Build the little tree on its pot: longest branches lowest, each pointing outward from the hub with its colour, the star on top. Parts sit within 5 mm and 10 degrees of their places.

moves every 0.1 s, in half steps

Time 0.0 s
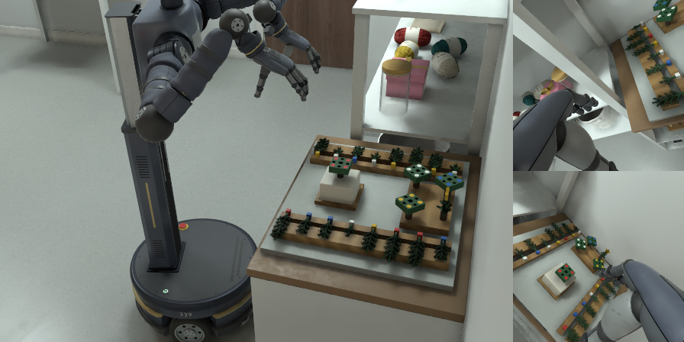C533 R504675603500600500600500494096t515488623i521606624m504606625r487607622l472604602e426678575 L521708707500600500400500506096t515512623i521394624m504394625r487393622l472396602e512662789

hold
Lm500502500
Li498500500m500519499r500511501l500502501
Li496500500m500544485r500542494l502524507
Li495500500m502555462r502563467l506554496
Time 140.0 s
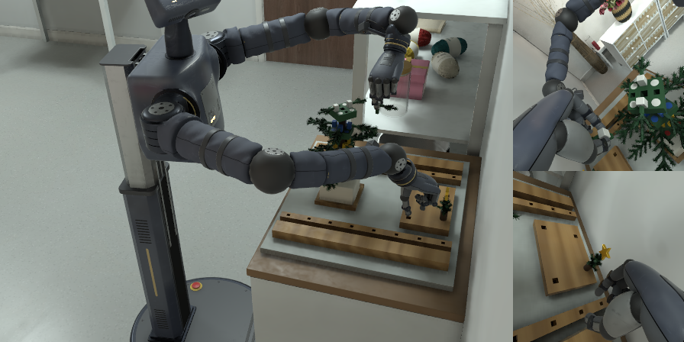C533 R587738557500600500590500543016t515525624i515569625m506543574r490541566l479539560e497672509 L566687606499600494558505582003t515467624i516444625m506455563r490458556l478459551e536661685

L422468501503558501500e497482480
L424476505503556501500
L437488507503546501500
L454502507501534502500
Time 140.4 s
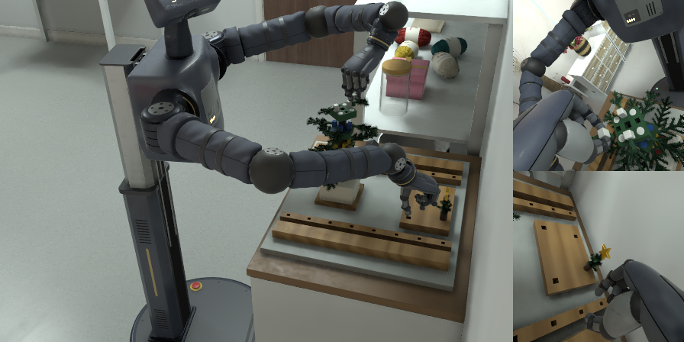C533 R587738557500600500590500543016t515525624i515569625m506543574r490541566l479539560e497672509 L551681607498600496585504553003t515467624i516444625m506455563r490458556l478459551e536658681

L474512505501518502500
L492516503
L500514500
L500510500500500500500
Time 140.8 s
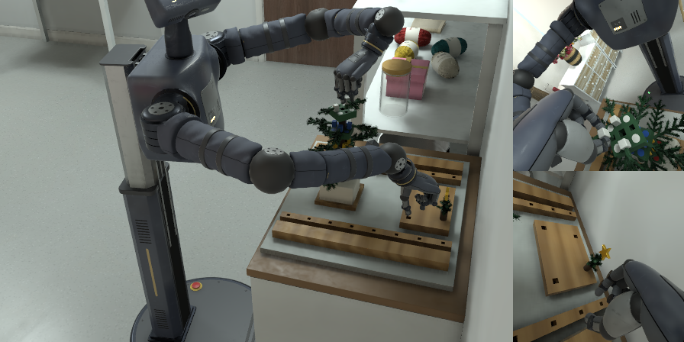C533 R587738557500600500590500543016t515525624i515569625m506543574r490541566l479539560e497672509 L548684608497600497589505546003t515467624i516444625m506455563r490458556l478459551e536660681

hold
hold
L500500500
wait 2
Rt501505499i501496499m500500499r500500499l500500499 L499500496501500497500
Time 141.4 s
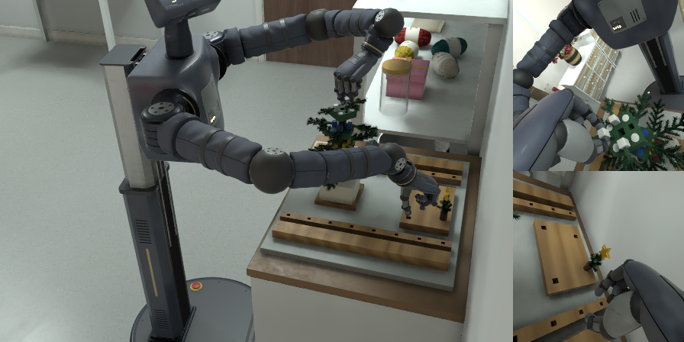C533 R587738557500600500590500543016t515525624i515569625m506543574r490541566l479539560e497672509 L548685608497600497589504546003t515467624i516444625m506455563r490458556l478459551e536661681

Rt500502500i500498500m500501500r500499500l501500500 L498500494
Rt500503500i500497500 L499502496501500497500
Rt500506499i500494499m500500498r500500498l500501498 L500504500
Rt500501500i500499500m500500501r500501500l499500500 L500504500
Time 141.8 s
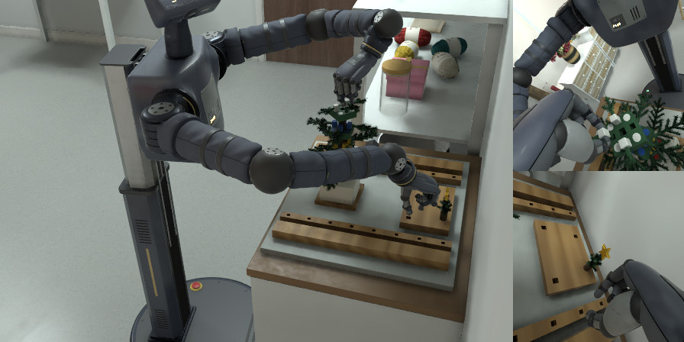C533 R587738557500600500590500543008t515531624i515564625m506544573r490540565l479539558e497672509 L548685607498600497589503546003t515467624i516444625m506455563r490458556l478459551e536660681

Rt500498500i500502500r500500501l500500501 L500504500
Rt500496501l500500501 L500506500
L500506500
L500508500
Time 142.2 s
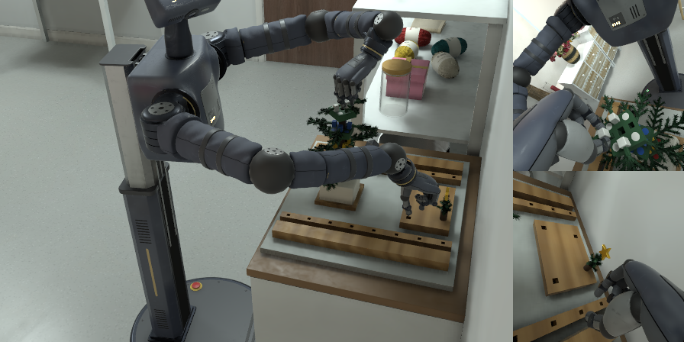C533 R587738557500600500590500543013t515527624i515567625m506544575r490540566l478539559e497672509 L548686607498600497589503546003t515467624i516444625m506455563r490458556l478459551e536661681

L501510502
L501512502
L500510500
L498510501
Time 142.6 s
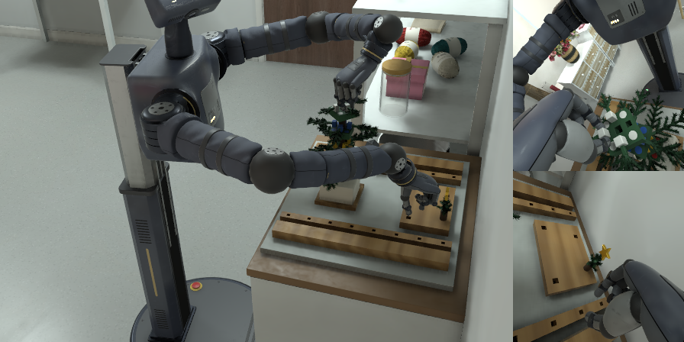C533 R587738557500600500590500543013t515527624i515567625m506544575r490540566l478539559e497672509 L548689607499600497589503546003t515467624i516444625m506455563r490458556l478459551e537662681

L498510501e499498504
hold
hold
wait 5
R503498501 Li501509497r500499499
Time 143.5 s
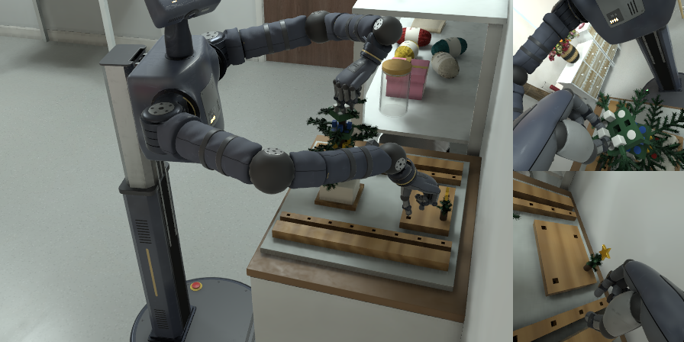C533 R587738557500600500590500543013t515527624i515567625m506544575r490540566l478539559e497672509 L548690607498600497589503546003t515467624i516444625m506455563r490458556l478459551e536662682

R511494507500510500500 Lt501495499i501505499r500499500
R523486518500522500500 Lt500501500i501500500r500501500
R539472529500536500500 Lt500502500i500499500r500501500
R553460537500548500500 Lt500503500i499497500
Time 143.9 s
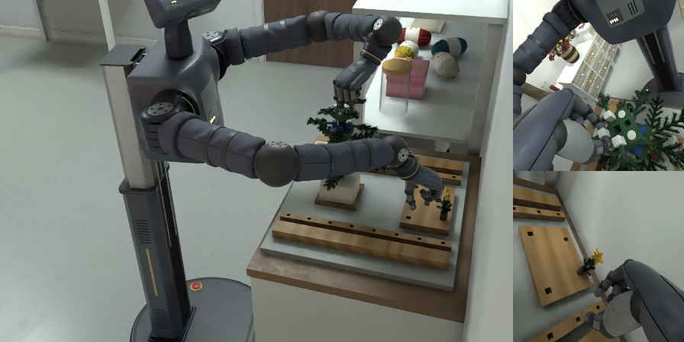C533 R592735560500600500596500529013t515527624i515567625m506544575r490540566l478539559e501669514 L548690607499600497589502546005t515469624i517443626m506455563r490458556l478459551e537662682

R561456543498556501500 Lt500503500i499496500
R564462544498558501500 L500496500t500507500i499490500m500501503r500501502l500501501
R563476542499558498500 L501480502t500505500m500501504r500501506l500501503
R557492538499554498500 L504462507500504500500t500503500m500501508l500501503
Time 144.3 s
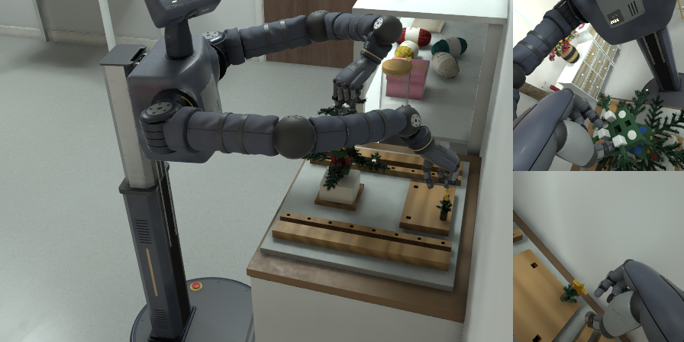C533 R605727569500600500599500488013t515527624i515567625m506544575r490540566l478539559e511665533 L548688607498600497589503546015t515474624i515434626m506456565r490460558l478460552e536662682

R542510530500540500500 L516458528497514499500l501501506
R526520521500526500500 L531466553495524498500r500500502l501501504
R513516508499514498500 L548488579492532496500m500500502r500500502l500500503e498496520
L557508593490538495500m500500502r500500502l500500502e494484532
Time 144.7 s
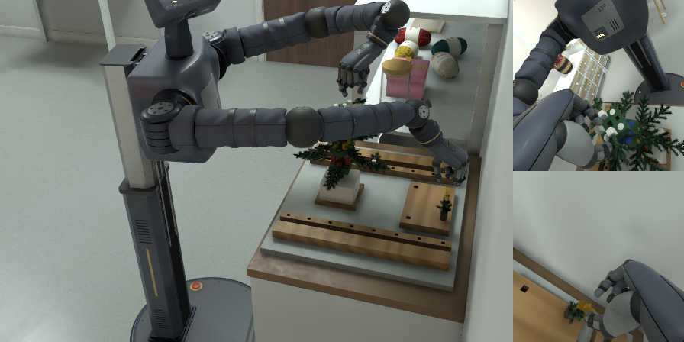C533 R612730574500600500594500467013t515527624i515567625m506544575r490540566l478539559e516669548 L554682617500600494595502531016t515475624i515432626m506456571r490460563l479461558e536659683

L559532594488538496500m500500502r500500502e488466538
L558548588488536496500m500500502r500500502e486458532
L555564581489536498500m500500502e489472518
L552578571489534498500r500500501e498492505
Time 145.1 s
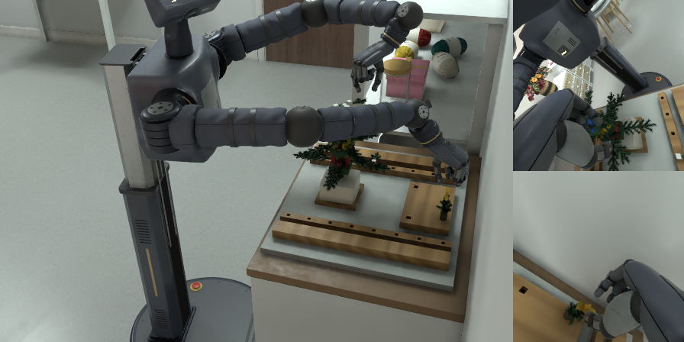C533 R612730574501600500594499467013t515527624i515567625m506544575r490540566l478539559e516669548 L566691636499599485600502505016t515475624i515432626m507457573r490460565l478461559e533653690

L547596556491532499500e506520494
L539606541496532499500e511540483
L529614524499530498500e515550476
L520618508501526497500e513552470
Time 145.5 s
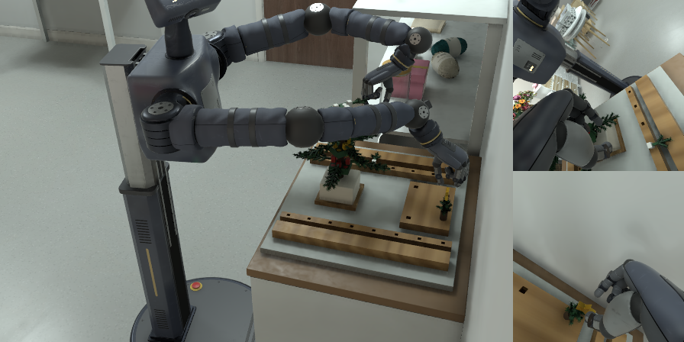C533 R612730574501600500594499467013t515527624i515567625m506544575r490540566l478539559e516669548 L574713646496598481598501482016t515475624i515432626m507457574r490460566l478461559e535660687

L509622495503522497500
L502620487505518496500
L499616485508514497500
L497606486506510498500e504552461
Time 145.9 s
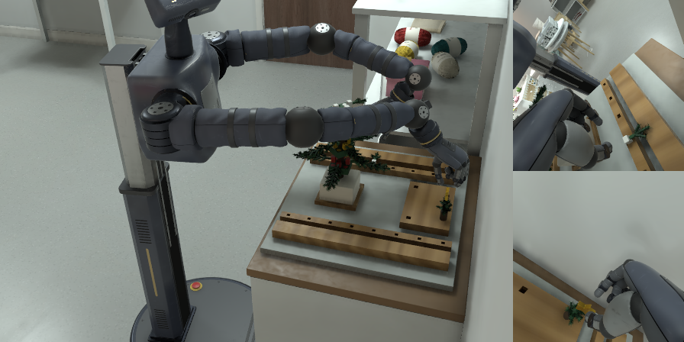C533 R612730574501600500594499467013t515527624i515567625m506544575r490540566l478539559e516669548 L576739644494599485595501469016t515475624i515432626m507457574r490460566l478461559e538673680

L499582490503504497500
L498554494501502497500
L499526498
L500508500
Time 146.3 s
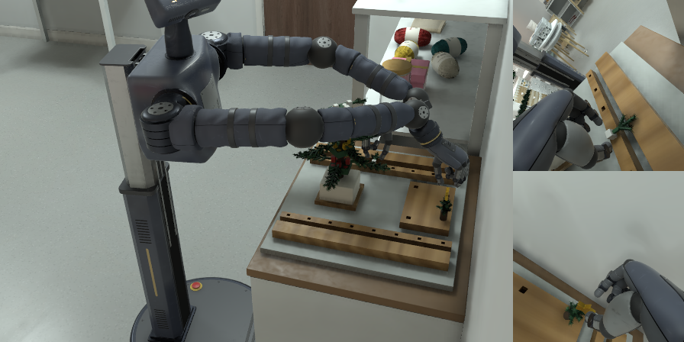C533 R612730574501600500594499467013t515527624i515567625m506544575r490540566l478539559e516669548 L575752643495599487594500466016t515475624i515432626m507457574r490460566l478461559e538680675

hold
hold
L500512500t500495500i500506500
L498524501
L498526501t500495500i500507500
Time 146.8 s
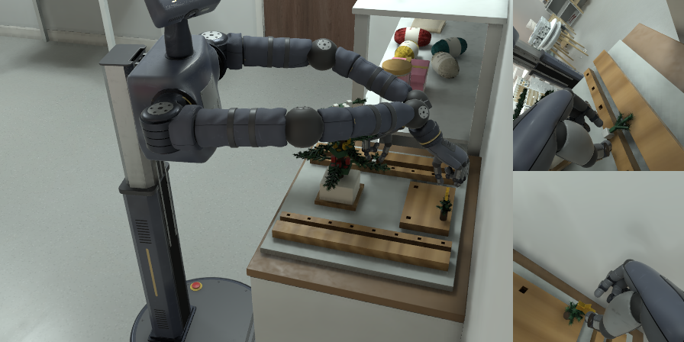C533 R612730574501600500594499467013t515527624i515567625m506544575r490540566l478539559e516669548 L575754643495599487594500467011t515472624i515436626m507457574r490460566l478461559e538682674

L500520500t500496500i501507500
Lt500496500i501507500
Lt500496500i501507500
Lt500495500i500501499
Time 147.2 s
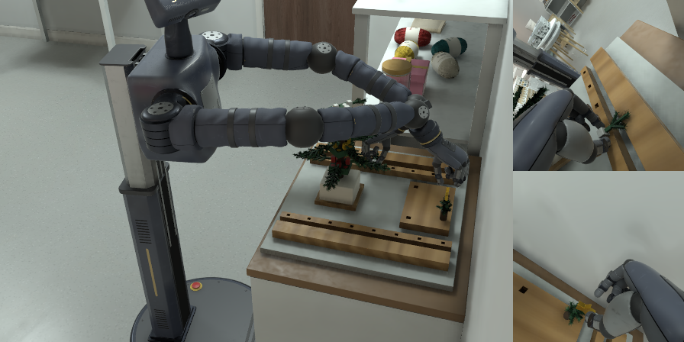C533 R612730574501600500594499467013t515527624i515567625m506544575r490540566l478539559e516669548 L575757643495599487594500466003t515467624i516441627m507457574r490460566l478461559e537683674

Lt500495500i500501499
Lt500496499i501509498
Lt501493497i502514496m500500497r500500498l501500498
Lt501491496i503518494r500500497
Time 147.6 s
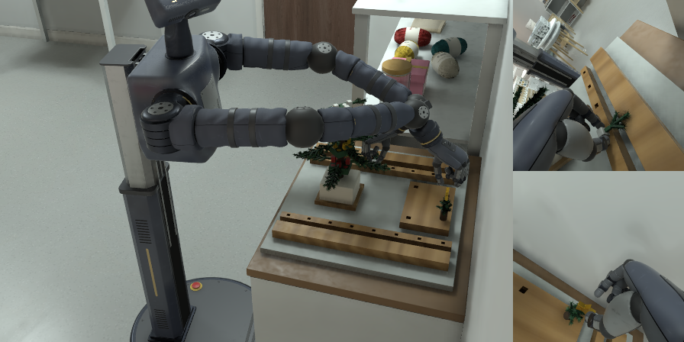C533 R612730574501600500594499467013t515527624i515567625m506544575r490540566l478539559e516669548 L575757643495599487594500466001t515465625i516442627m507456574r490460565l479461559e537683674

L500498500t501490496m500500497l501500497
L502480499t501489496i503515495m500500497r500500497
L502454499500498500500t501488496i502514495m500500497r500500497l500500498
L503422501m500500497l500500498e500450523
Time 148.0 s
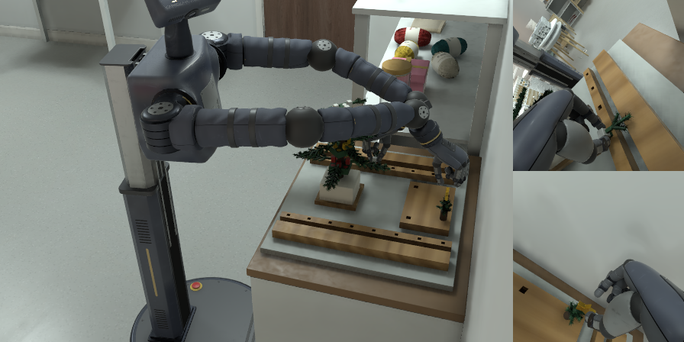C533 R612730574501600500594499467013t515527624i515567625m506544575r490540566l478539559e516669548 L575753643495599487594500467002t515466624i516444626m507456569r490460562l479461556e538681675

Re500500500 L500396506496496501500t501489497m500500497r500500497l500500498e500436532
L498382511492490503500e496434544
L492380513491484503500m500500497r500499497l500499498e492438551
L484378510492480503500e488438553
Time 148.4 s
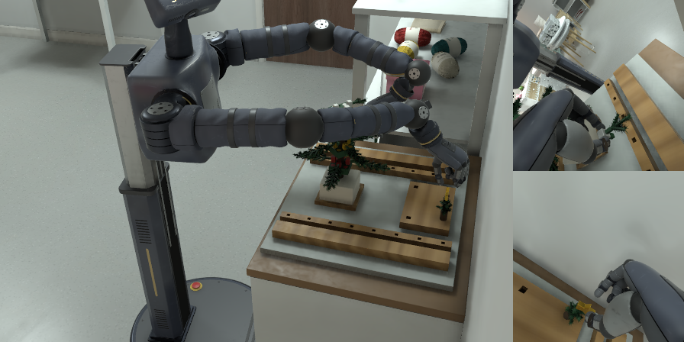C533 R612730574501600500594499467013t515527624i515567625m506544575r490540566l478539559e516669548 L575729644495598482596500474002t515467624i516444626m507456566r490460559l479460553e537667684

L475380502492474503500m500500497l500499498e485440554
L465384489496470501500e481442549
L456390475500468500500i502513496m500499498r500499499l500499499e478444541
L447400461504466501500e479448531
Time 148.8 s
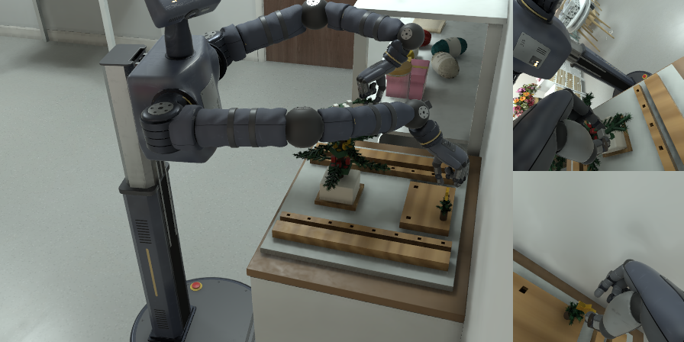C533 R612730574501600500594500467013t515527624i515567625m506544575r490540566l478539559e516669548 L568705642499598479600499494002t515467624i516444626m507456563r490459557l478459552e533655694

L441408450507462502500e481448519
L438420441510462503500t501487496r499499499e480450509
L435428433510462503500e481452500
L432442426508460504500e487466498
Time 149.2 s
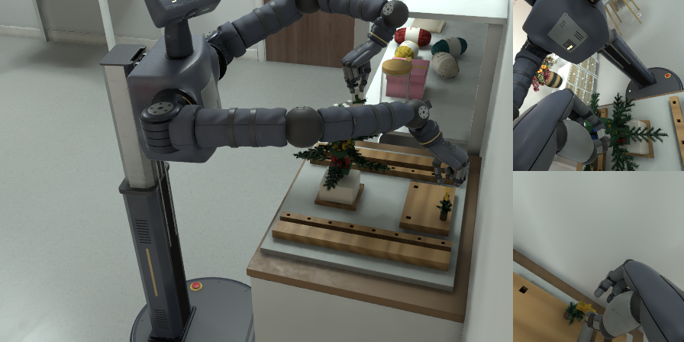C533 R612730574501600500594499467013t515527624i515567625m506544575r490540566l478539559e516669548 L555687630503599486598500521002t515467624i516444626m507455563r490458556l478458551e528644697

L435456427505460502500e496490501
L448478440503466501500e504510505
L464500457500474500500e506520506
L484514478498486501500e508524506
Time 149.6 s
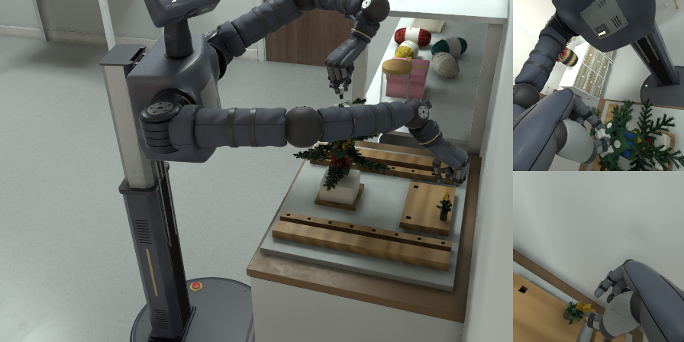C533 R612730574501600500594499467013t515527624i515567625m506544575r490540566l478539559e516669548 L544681618506599490590499544002t515467624i516444626m507455563r490458556l478458551e528643697

L496518493e506522506
L500514500t502488496r500499500e504514505
L500508500
L500504500
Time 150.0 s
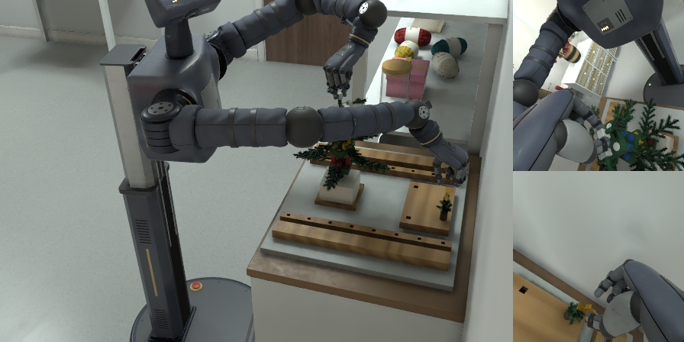C533 R612730574501600500594499467013t515527624i515567625m506544575r490540566l478539559e516669548 L544684617506599489589500546002t515467624i516444626m507455563r490457556l478458551e529647698

hold
hold
hold
L500500500499500503500
L497500499496500508500
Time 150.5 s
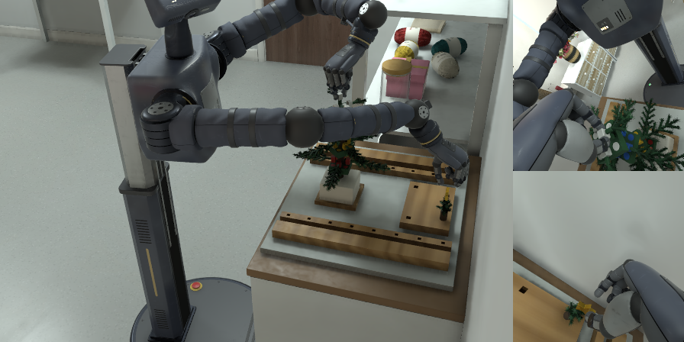C533 R612730574501600500594499467013t515527624i515567625m506544575r490540566l478539559e516669548 L544685617505599489589501546002t515467624i516444626m507455563r490457556l478458551e529647698

L497500499497500510500
L500502500
L500504500
L498504501
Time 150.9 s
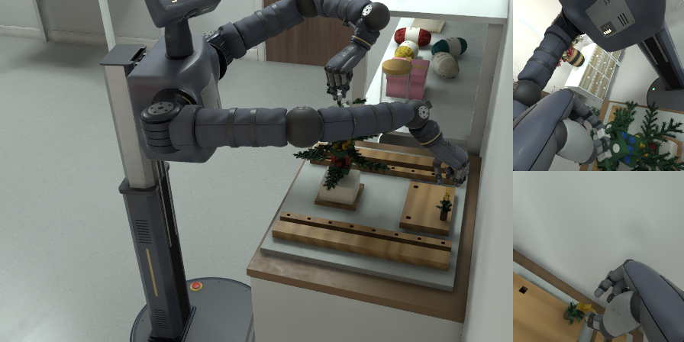C533 R612730574501600500594499467013t515527624i515567625m506544575r490540566l478539559e516669548 L543685616501599487589505546002t515467624i516444626m507455563r490457556l478458551e530648698

L498504501
L500506500
L500508500
L500510500
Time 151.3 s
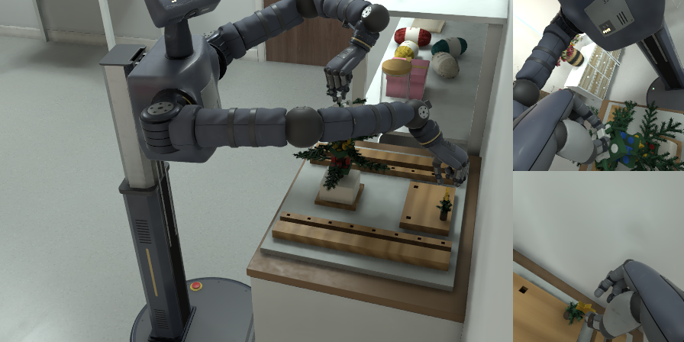C533 R612730574501600500594499467013t515527624i515567625m506544575r490540566l478539559e516669548 L543686617501599487589505546002t515467624i516444626m507455563r490457556l478458551e530649698

L500510500
L500510500
L500510500
L498512501
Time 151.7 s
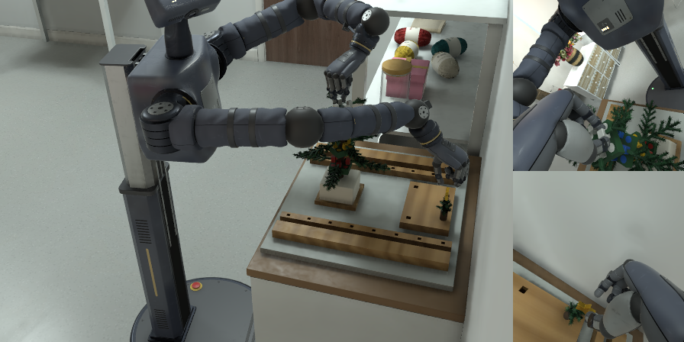C533 R612730574501600500594499467013t515527624i515567625m506544575r490540566l478539559e516669548 L543689617501599487589505546002t515467624i516444626m507455563r490457556l478458551e530650699

L498508501
L500504500
hold
hold
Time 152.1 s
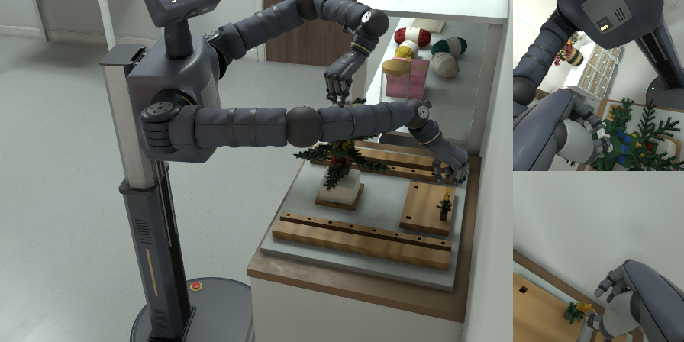C533 R612730574501600500594499467013t515527624i515567625m506544575r490540566l478539559e516669548 L543690617501599487589505546002t515467624i516444626m507455563r490457556l478458551e530651699

R499522498t500505500i500498501 Lt502491498i502510497
R499540498t500506500i500497501 Lt501497499i501503499
R499542498t500506500i500496500e502514506 Lt500501500i500499500
R502530499t500505500i500493500 Lt499502500i499498500
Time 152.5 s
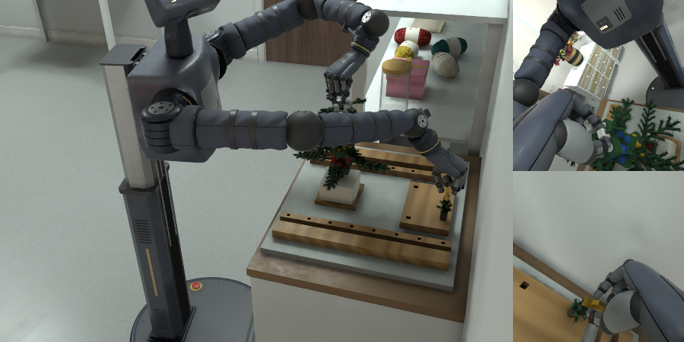C533 R612737573501600500594499467006t515533625i516564626m506544575r490540566l478539559e516672548 L543690616501599487589505546004t515468624i516443627m507455563r490457556l478458551e530651699

R500514500t500504500i500494500 L500500500t500503500i499497500
Rt500504500i501494500 L498496501t500504500i499496500
Rt500505500i501493500 L498480501t500511500i499488499m500501505r500502503l500501501
Rt500505500i501494500 L498468505501494502500t500507500i499490499m500501504r500501503l501502505
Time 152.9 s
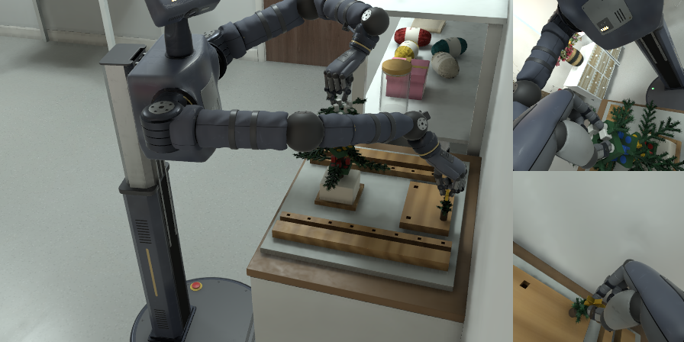C533 R612738573501600500594499467000t515537625i516557627m506544575r490540566l478539559e516672548 L543687617501599487588505546015t515475624i515435626m507456565r490458558l478459552e530650699

Rt500502499i500497499 L491466518505480502500t500502500i500493499m500501508r500502507l500501504e489494523
Rt500506497i501493497m500500498r500501499 L486474532510466505500l500501503e483496542
Rt501511496i502490496m500500497r500500497l501500497 L481478544516452509500m499499504r500500504l500500502
R501496502t501512496i502489496m500500497 L480478553517444513500i500501500m499500502r500500502
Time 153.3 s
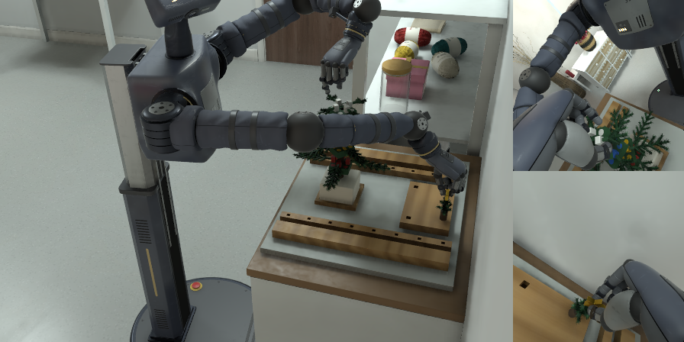C533 R612738573501600500594499467000t515537624i517556626m506544572r490540565l479539558e516672548 L540682624498600496572504569017t515475624i515431625m506456571r490459564l478460556e527648707

R500480500t501512496i502488496m500500497r500500497 L479480556515442514500m500500502r500500502l501500502
R498456501500498500500m500500497r500500497l501500498 L478480554514442516500m500500502e452488569
R487426506500488500500m500500497r500500497l500500498 L478482554512442517500m500500502l500500502e447486567
R474408515500474500500m500500497r500500497l500500498 L479482556511442520500r500500501l500500502
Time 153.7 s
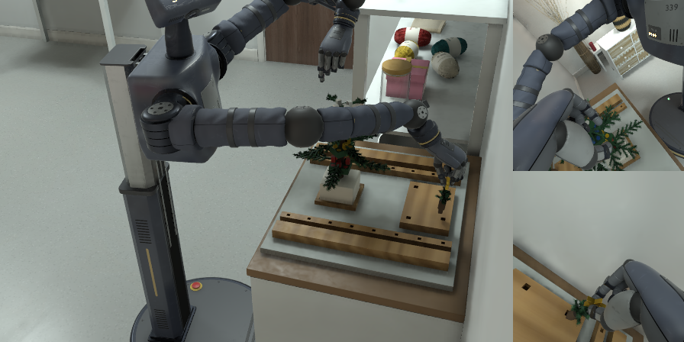C533 R610727574501600500596499473000t515538624i517556626m506544569r491540561l479540555e515668546 L535678636486599502536503593016t515475624i515431626m506457574r490459565l478460558e516646721

R461404522499460498500m500500497r500500497l500500498 L478480558509442520500
R451414529499450498500e473446439 L478480558507442521500
R448420533500446500500t502511496m500500497r499501497l500501498e471454445 L480482558505442521500
R448424533500446500500e473466452 L480484558501442521500
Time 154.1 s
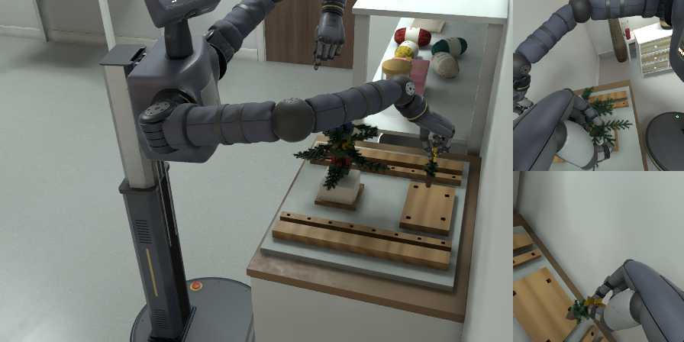C533 R600709580502600500600498508000t515538624i517556626m507544565r490540558l479540553e510656533 L530674648471596497493501600016t515475624i515431626m506457574r490459566l478460560e504648735

R449426530499444498500e474478456 L480484558499444522500
R447430531501442497500m500501498r500501499l500501499e476486460 L481486555498448520500
R447428531502442499500 L486488541499460515500
R449430530502444499500 L490492527499474509500
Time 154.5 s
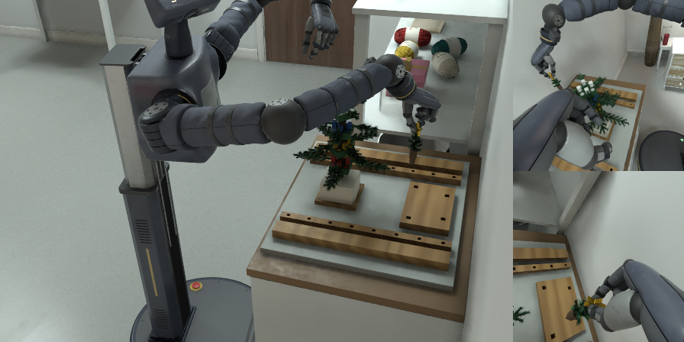C533 R589693587504600500588497548000t515538624i517556626m507545563r490541557l478541551e505652525 L526671658463591483460500592016t515475624i515431626m506457574r490459566l478460560e491655746

R449432530502444499500r500502499 L496496512499486504500
R449434530502444499500
R447434531501442497500
R447436531502442499500e503494508 L500500500
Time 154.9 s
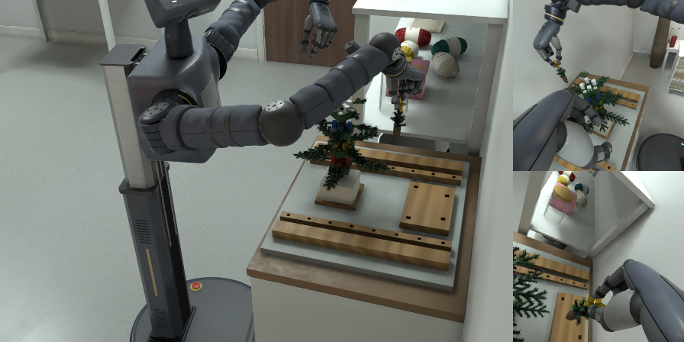C533 R578679594505600503561495579000t515538624i517556626m507545563r490543556l478541551e503652523 L526671659462591482457500590016t515475624i515431626m506457574r490459566l478460560e489657747

R445438531502442499500e505490513
R444440534502442499500e509490520
R442446535503442501500e511494526
R442452535503442501500e515494533
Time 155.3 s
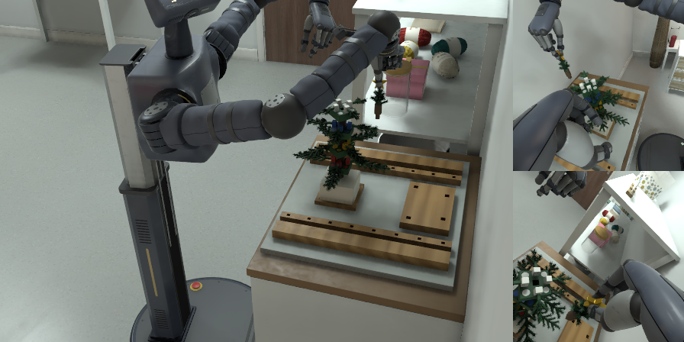C533 R566667601503600506523493597000t515538624i517556626m507545563r490543556l478541551e505650527 L526671659462591482457500590016t515475624i515431626m506457574r490459566l478460560e489657747

R442456535503442501500e514494535
R440460535503442501500e515492539
R439468538503442501500e517494543
R441476537501444502500e515494545
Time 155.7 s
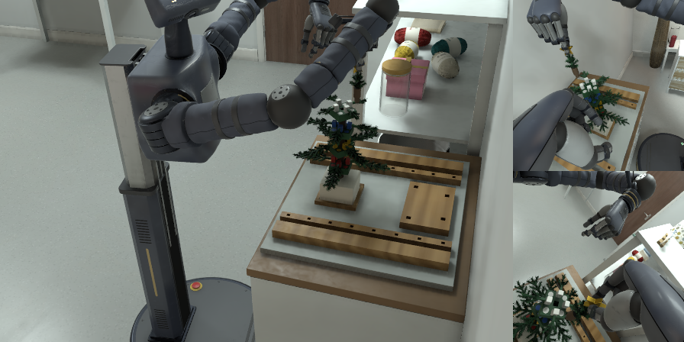C533 R553659608500600509480491598000t515538624i517556626m507545563r490543556l478541551e508649534 L526671659462591482457500590016t515475624i515431626m506457574r490459566l478460560e489657747

R449490530501454504500e512496536
R463500523501466504500e509504527
R480510511501482502500t503511497
R492514503
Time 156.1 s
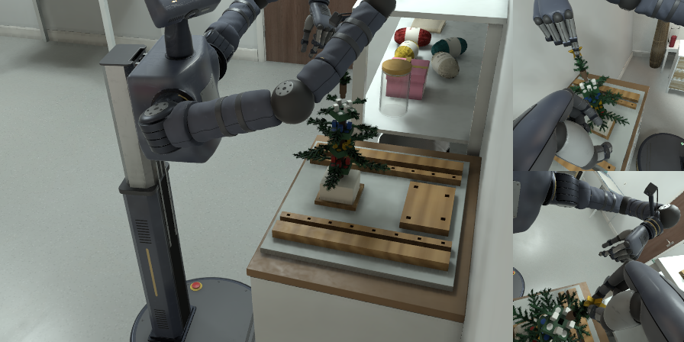C533 R546660612496600509460490591000t516538624i517556626m507545563r490543556l478541551e510649540 L526671659462591482457500590016t515475624i515431626m506457574r490459566l478460560e489657747

R499514498
R500510500
R500506500500500500500
hold
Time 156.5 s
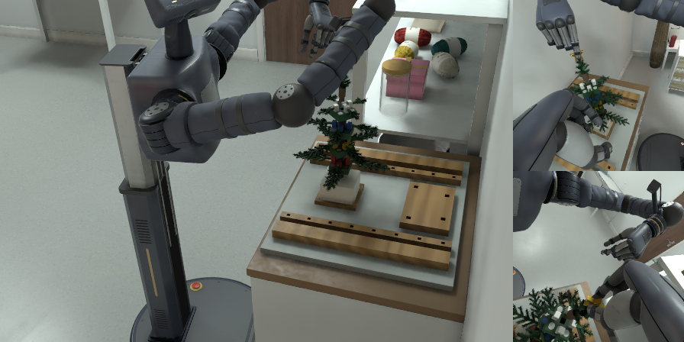C533 R546662612496600509460490591000t516538624i517556626m507545563r490543556l478541551e510650539 L526671659462591482457500590016t515475624i515431626m506457574r490459566l478460560e489657747

hold
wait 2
R500500500
R500502500
R499504498497502499500
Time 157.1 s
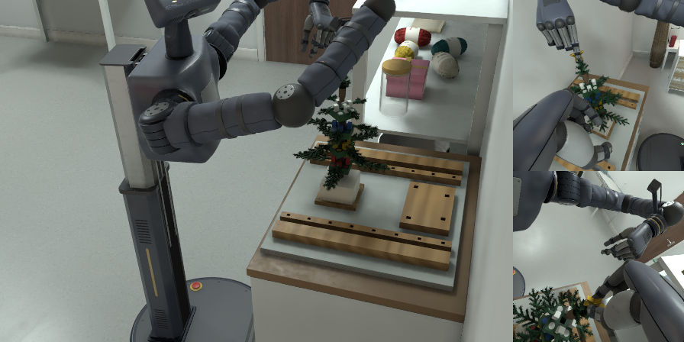C533 R546662612496600509460491591000t516538624i517556626m507545563r490543556l478541551e510651539 L526671659462591482457500590016t515475624i515431626m506457574r490459566l478460560e489657747

R499506496497502497500
R498504494497502497500
R499506496499502498500
R499508498
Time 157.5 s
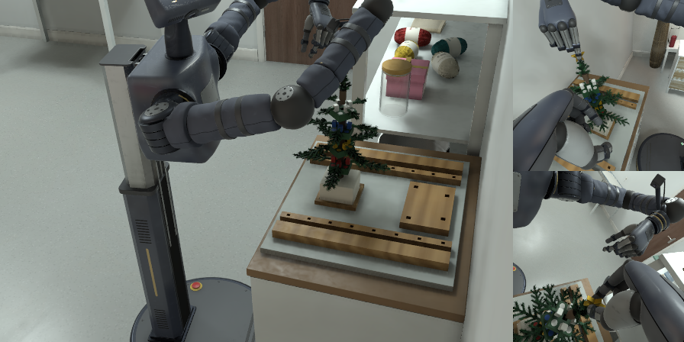C533 R546663612498600507462493592000t516538624i517556626m507545563r490543556l478541551e510651538 L526671659462591482457500590016t515475624i515431626m506457574r490459566l478460560e489657747

R500510500
R500510500
R500510500
R500510500
